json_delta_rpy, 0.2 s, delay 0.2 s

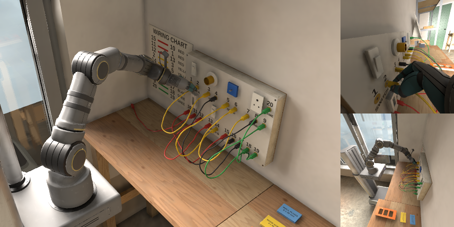R 631 81 266, 78 0 -62, 1 -100 1, 0, tips 10 31 104, 13 49 105, 6 38 53. Base. Camera -215 -812 993, 52 64 -57, 77 -63 0

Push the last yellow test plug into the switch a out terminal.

{"arm": {"position": {"x": 1.7, "y": 0.7, "z": -0.6}}}
